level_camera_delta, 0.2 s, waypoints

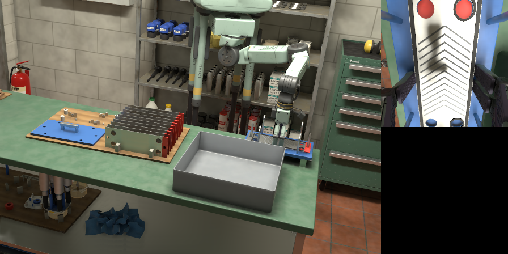R 426 804 1681, 0 100 0, -28 0 -96, 89. Base. Camera 870, 3 42 91, 100 -7 0

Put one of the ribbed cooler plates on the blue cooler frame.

R500502501499500500515 B500500500
